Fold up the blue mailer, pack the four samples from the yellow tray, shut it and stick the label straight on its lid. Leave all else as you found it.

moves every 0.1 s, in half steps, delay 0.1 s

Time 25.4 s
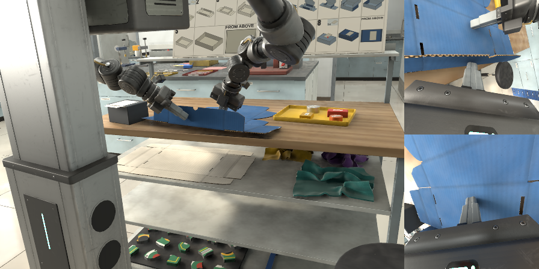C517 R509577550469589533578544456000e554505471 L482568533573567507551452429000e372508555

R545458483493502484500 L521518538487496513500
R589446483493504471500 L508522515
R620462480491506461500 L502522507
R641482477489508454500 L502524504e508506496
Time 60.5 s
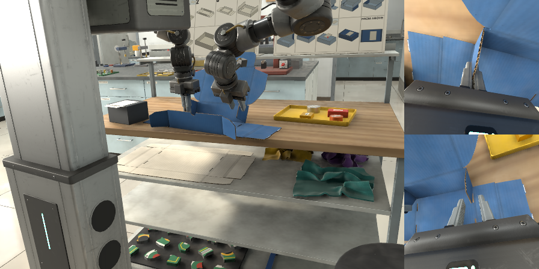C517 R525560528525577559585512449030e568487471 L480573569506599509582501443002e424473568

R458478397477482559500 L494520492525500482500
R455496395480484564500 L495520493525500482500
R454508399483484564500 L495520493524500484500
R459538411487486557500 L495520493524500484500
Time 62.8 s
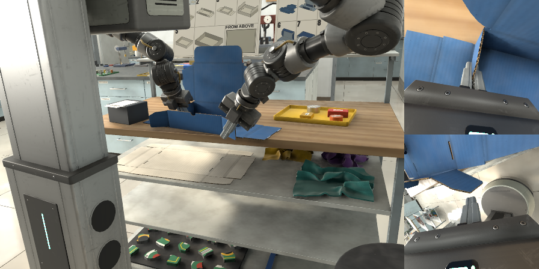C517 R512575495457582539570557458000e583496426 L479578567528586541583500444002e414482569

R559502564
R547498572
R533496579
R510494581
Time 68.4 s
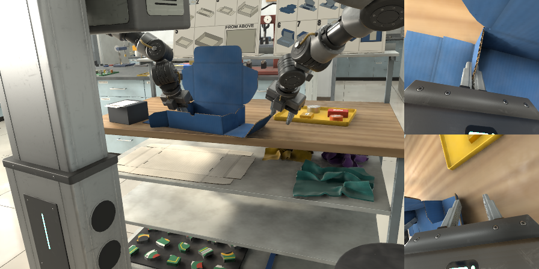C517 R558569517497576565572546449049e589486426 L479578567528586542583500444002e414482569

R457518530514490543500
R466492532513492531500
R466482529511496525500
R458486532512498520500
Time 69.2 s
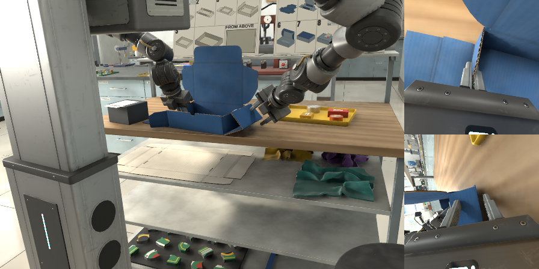C517 R541569529466555576550579465050e584495427 L479578567528586542583500444002e414482569

R460472532492508478500
R465472526487512463500
R463476526481514448500e486484579
R461482528477512437500e471484614
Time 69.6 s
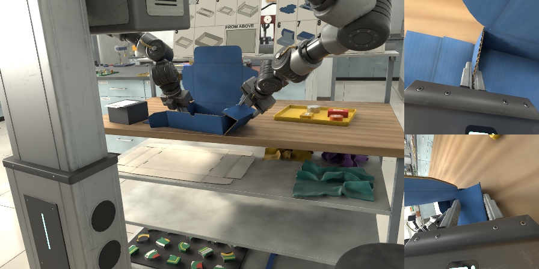C517 R533564534481564574561567457051e582496434 L479578567528586542583500444002e414482569

R460492529474508437500
R467504524470504442495
R482506516471502453500
R498506506475502461488
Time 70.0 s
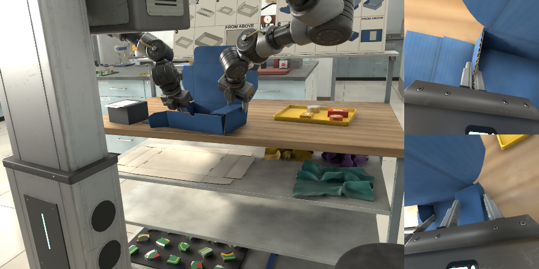C517 R525563539516578560579526445047e570494463 L479578567528586542583500444002e414482569

R510506500477502468500
R511508499479500472496
R511518499484500479500
R507530501489502485496
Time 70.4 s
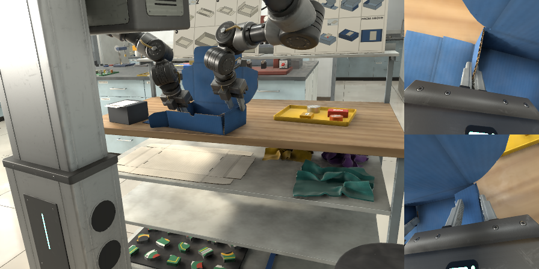C517 R526564539530581551582505443036e561496472 L479578567528586542583500444002e414482569

R504536501493502489500
R504532501495500491497
R506520502
R504514501497500497500
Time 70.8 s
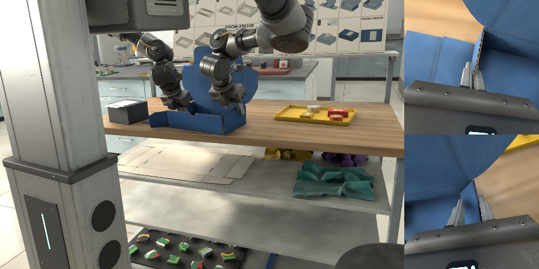C517 R526569539536580547582498443031e556499475 L479578567528586542583500444002e414482569

hold
hold
hold
R504508501498500499504
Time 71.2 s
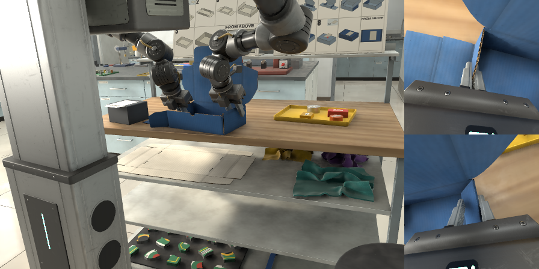C517 R526569539536581547582497442031e555499476 L479578567528586542583500444002e414482569

R508508499497500497490
R513512497495500496500
R515514494495500496479
R516518493
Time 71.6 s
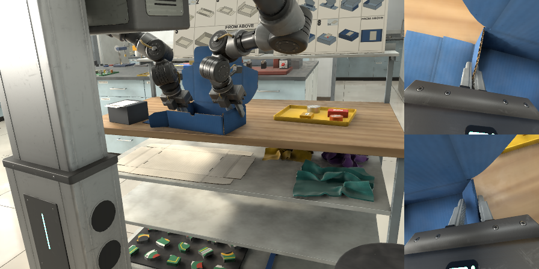C517 R527570538537581546582496443025e555499476 L479578567528586542583500444002e414482569

R515520494497500497490
R513516497497502497490
R510514498495502496491
R508512499495502496492
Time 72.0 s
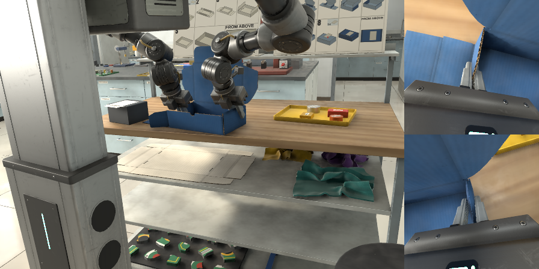C517 R528571538537580547582496443015e556499474 L479578567528586542583500444002e414482569

R507516501
R507524501
R507532501
R507540501497500497504
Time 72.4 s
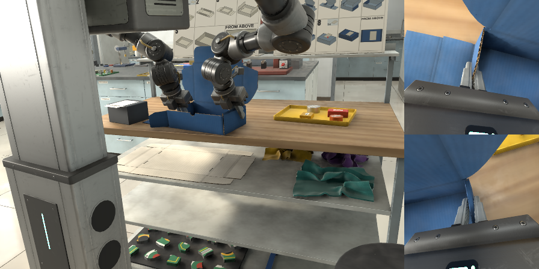C517 R528571537537580547582496443013e556499474 L479578567528586542583500444002e414482569

R507544501
R507544501
R506544502
R507540504
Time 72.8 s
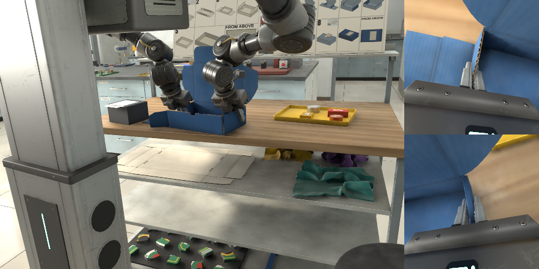C517 R528575537535583544582496443012e557499474 L479578567529586542583500444002e414482569

R508536506504500493514
R508534506
R509528508509500489489
hold
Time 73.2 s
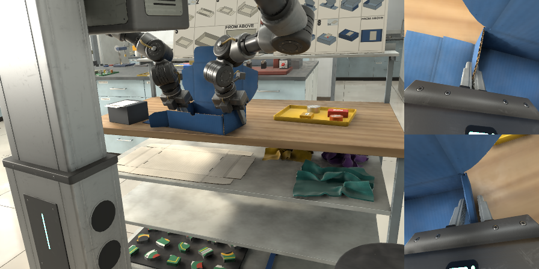C517 R528576536534584542582495443026e556499474 L479578567529586542583500444002e414482569

hold
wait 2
R513526506509504486497
hold
hold
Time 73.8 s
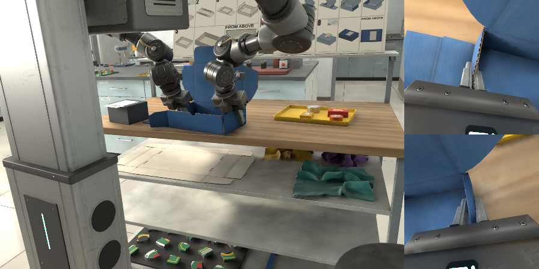C517 R527576537533584542583496444016e557499474 L479578567529586542583500444002e414482569

hold
R513518506
R513512506
R512504505
R512498505510504488490
R512500505
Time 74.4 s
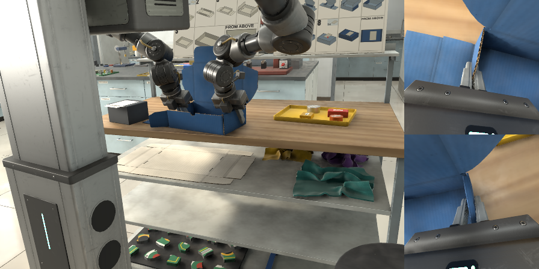C517 R528575537534584543583495444016e556499474 L479578567529586542583500444002e414482569

hold
R506504505505500491495
R506504505503500490495
R506504505503500490495
hold
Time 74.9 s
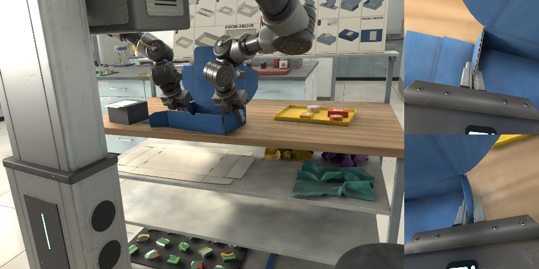C517 R528575537534583544582496443010e557499474 L479578567528586542583500444002e414482569

L498520499
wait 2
R506510505
R506516505
R506520505
R506526505503500490505
R506530505
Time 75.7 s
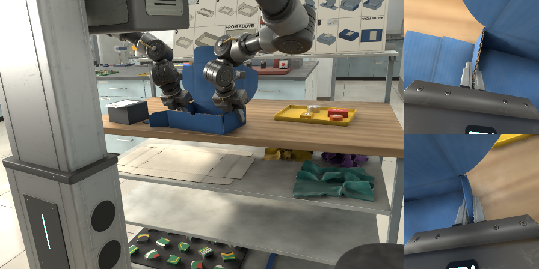C517 R528575537534583544582496443010e557499474 L479578567528586542583500444002e414482569

R506534505
R506536505
hold
hold
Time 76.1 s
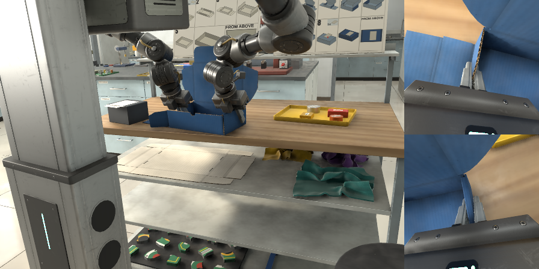C517 R528575537535583544582496443011e557499474 L479578567528586542583500444002e414482569

R506532505
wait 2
R507532504
R512532502505500491514
R513532500505500491503
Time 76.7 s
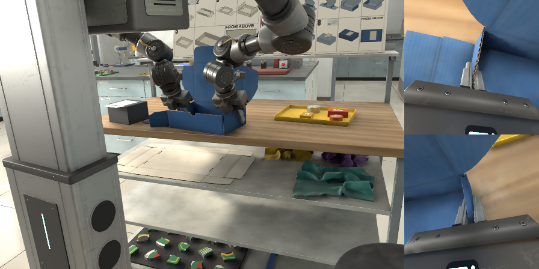C517 R528575537535583544582496443010e557499474 L479578567528586542583500444002e414482569

R514532499
hold
hold
R513528503
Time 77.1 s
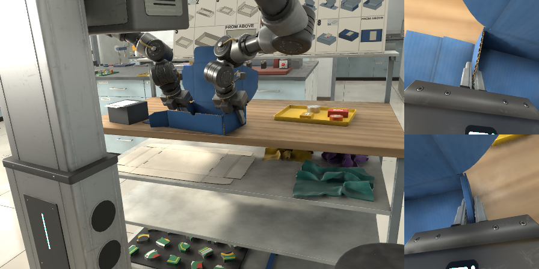C517 R528576536534584542582495443014e557500474 L479578567529586542583500444002e414482569

hold
hold
R512530505
R511532506 L498520499499502502500
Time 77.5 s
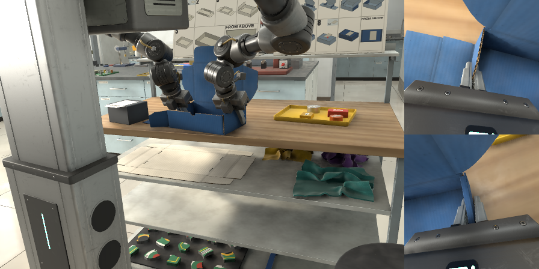C517 R528576536534584541582495443014e556500474 L479578567529586542583500444002e414482568

hold
L498520499
hold
hold
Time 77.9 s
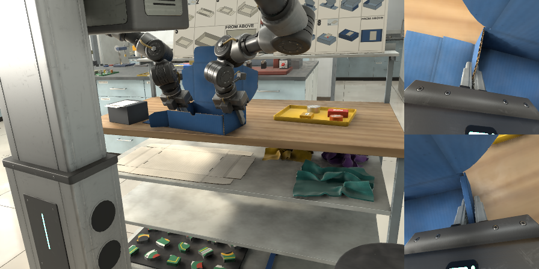C517 R528576536533585541582496442013e556500474 L479578567529586542583500444002e414482569

hold
R515534504510500485495
R516536503
hold
hold
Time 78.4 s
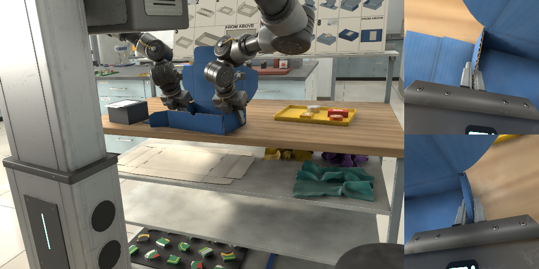C517 R528576536533585541582496443011e556500474 L479578567529586542583500444002e414482569

R516536503511500486497
hold
hold
R516536503
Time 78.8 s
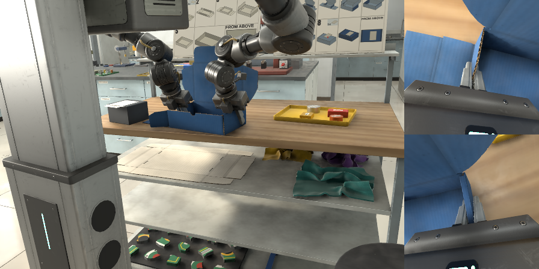C517 R528576536532585542582497442010e557499473 L479578567529586542583500444002e414482569

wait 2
R512522505510498485507
R511510506510498485510
R508500509513500487500
R507492511513500490500
R505494509512500492500
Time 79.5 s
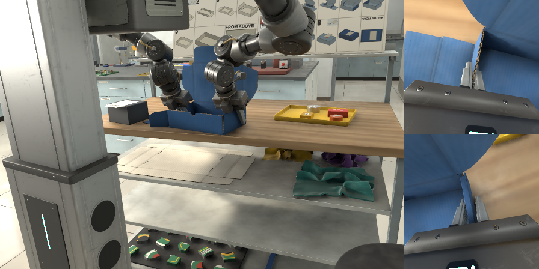C517 R528576536534584542582496443020e557500474 L479578567529586542583500444002e414482569

hold
hold
hold
hold
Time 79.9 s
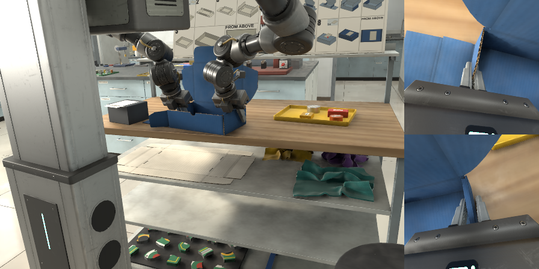C517 R528574537535582545582497442020e557499473 L479578567529586542583500444002e414482569

R502506504503500500487
R502508504504498501500 L498518499499502502528
L498508499
L498492499
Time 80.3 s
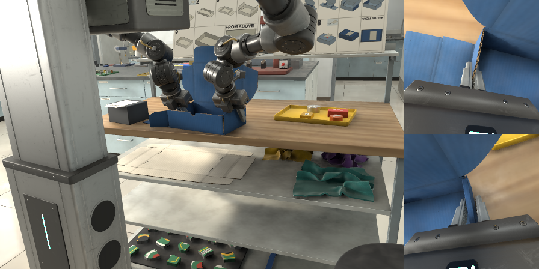C517 R528574537534582546582498443020e558499473 L479577567529586542583500444004e414482569

L505448497
L503406497496500499470e499436520
L497396472485502496500
R507506501 L490414440472506490500
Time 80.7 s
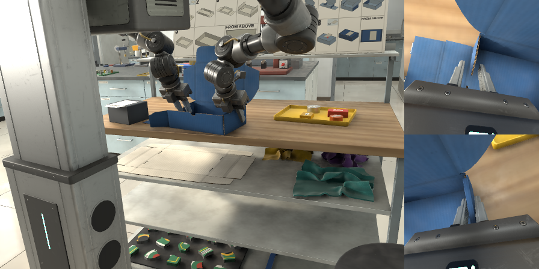C517 R528574538534582546582498443010e558499473 L479568567529587541582499443030e414476571

R522506495 L483450408456510484500
R540506486503500497496 L480476387444514480500
R566506477 L478490373437516479500
R582506470503496497500 L481494370438516477500
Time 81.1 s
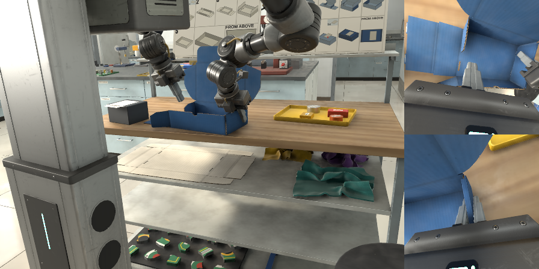C517 R531574537533582546582499443009e561498471 L476556550539591515578476442000e401470574

R592506465 L482520384447514479500e418558483
R590506463502496494500 L484556406457510483500
R577506470 L488594443474506491500
R559506479 L492608472
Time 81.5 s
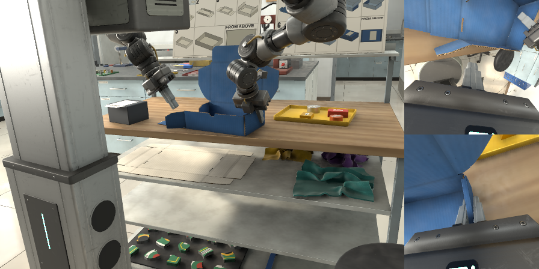C517 R546574530532582547583499444009e573491462 L472560528551584479567447449000e386481572

R537514487502498494500 L495578491
R522520492501498493500 L497534497
R512522495
L502504501
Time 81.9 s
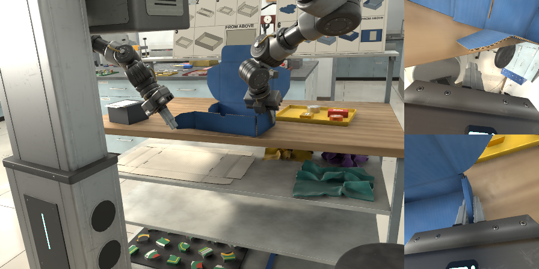C517 R553574528533582547583499445009e577488457 L471574524552582475566443451000e383492567

hold
hold
hold
hold
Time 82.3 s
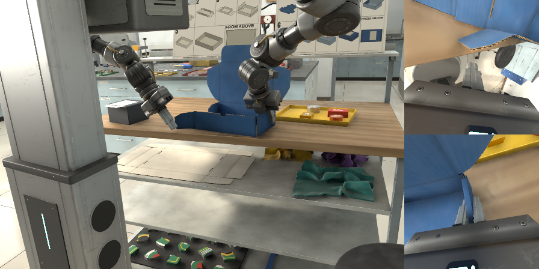C517 R553574528533582547583498445009e577488457 L471574524552582475566443451000e383492567

hold
L506502505
hold
L507502504
hold
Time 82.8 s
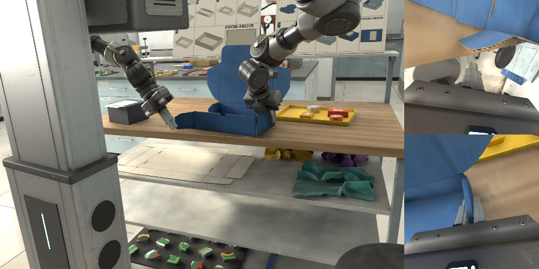C517 R553574528533582547583498445009e577488457 L471574524552582475566443451000e383492567

L504502501
hold
L507502516
L516504547500502500500
L524504574
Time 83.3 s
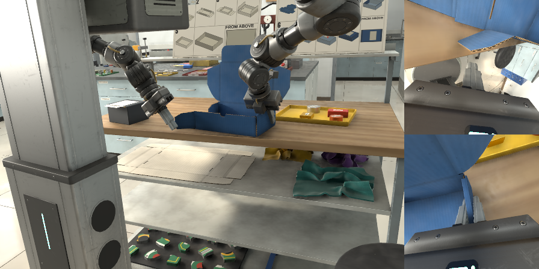C517 R553574528533582547583498445009e577488457 L471575525552582475566443451000e383492567

L529506584e521476512
L537502580499502502500
L549498572
L564494558
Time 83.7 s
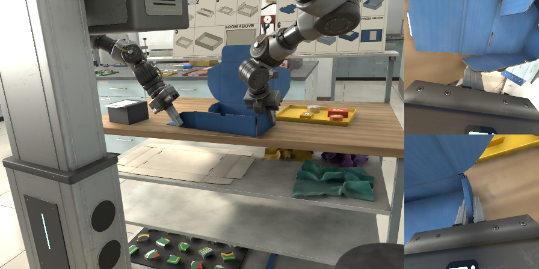C517 R553575528533582547583498445009e577488457 L476575540552582474565443450000e387488569

L576494537
L585496513
L584498487
L574502460
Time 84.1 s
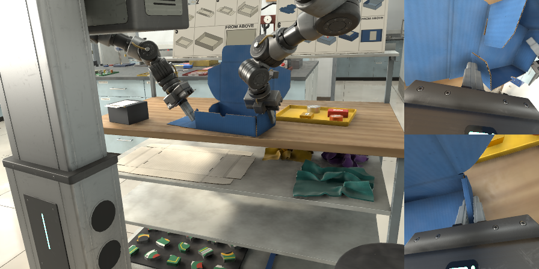C517 R553575528533582547583498444009e577488457 L490574548551582473565443450000e400487569

L560504440
L541504441
L522504464
L498502509
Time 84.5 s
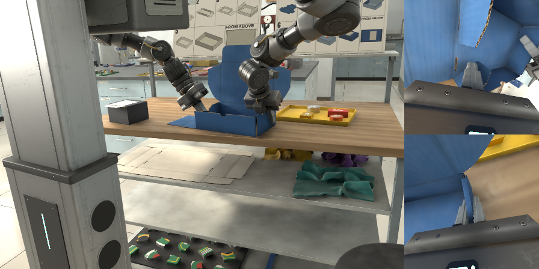C517 R553575528533582547583498444009e577488457 L501574538551582473565443450000e411490566

L468500557
L444498583507498501500e447474523
L429500582522494505500e438468524
L434500567539488509500e452468520
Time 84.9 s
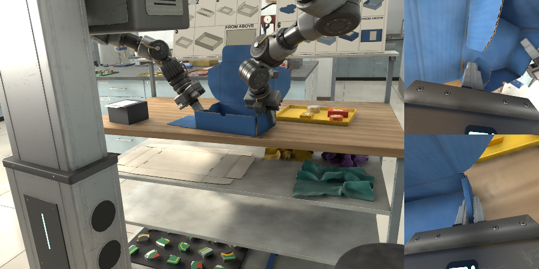C517 R553575528533582547583498444009e577488457 L496574545551582475565444449000e406488568

L450496563553484515500e479474513
L463494563561482517500e506478508
L469490565566480518500e527486502
L465490570564482517540
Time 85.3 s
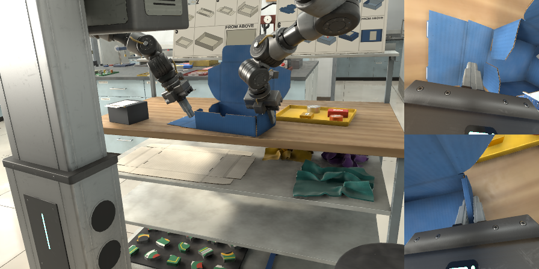C517 R553575528533582546583498444009e577488457 L484573559545589508574468442000e400482571

L455494585558484514540
L444504599542488512540
L435516607520494507540
L442520592507498504533
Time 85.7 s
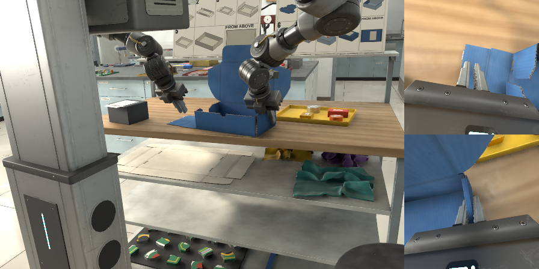C517 R553575528533582546583498444009e577488457 L475571574534582546582497443017e401481571

L468514551e468486507
L494504516
L506500502500500500500
hold
